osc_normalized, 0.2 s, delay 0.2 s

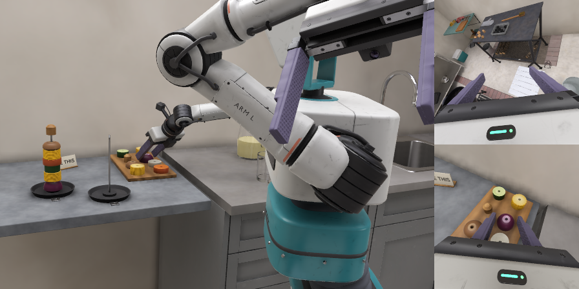R 520 -665 41, 54 -49 -69, -67 -74 0, 61. L 132 486 424, 24 71 -66, 78 -55 -31, 128. Base. Camera 243 891 494, 1 -97 -25, -100 -3 6

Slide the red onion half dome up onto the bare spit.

[0.000, 0.001, -0.004, 0.000, 0.000, 0.000, 0.09, 0.000, 0.000, 0.000, 0.000, 0.000, 0.000, -1.00, 0.000, 0.000, 0.000]
